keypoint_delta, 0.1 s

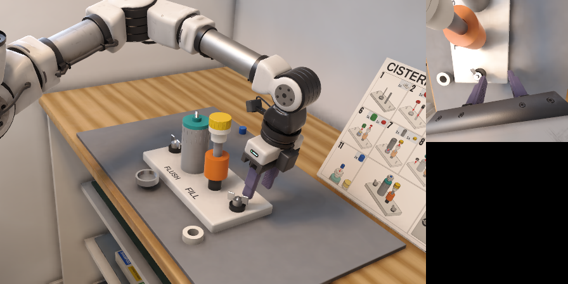R 123 525 817, -16 97 16, 71 0 70, 46. Base. Camera 595, 3 47 88, 100 -7 0

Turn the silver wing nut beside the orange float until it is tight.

R498500482500500500500500500 B500500500
